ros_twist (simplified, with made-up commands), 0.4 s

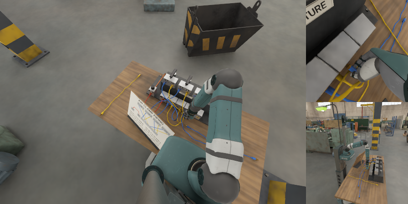R 432 182 879, -2 60 -80, 1 -80 -60, 8, tips 15 34 124, 21 59 125, 5 56 125. Base. Head 34 63. Camera -8 208 1811, 38 25 -89, 55 -83 0

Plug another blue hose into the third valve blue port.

twist: {linear: {x: 0.013, y: 0.000, z: -0.001}, angular: {x: 0.00, y: 0.00, z: 0.00}}
gripper: {position: 0.000}
thumb: {thumb_x: 0.000, thumb_y: 0.000, thumb_z: 0.000}
index: {index_x: 0.000, index_y: 0.000, index_z: 0.000}
middle: {middle_x: 0.000, middle_y: 0.000, middle_z: 0.000}
cmd_vel: {linear: {x: 0.000, y: 0.000}, angular: {z: 0.000}}
head: {pan: 0.00, tilt: 0.00}
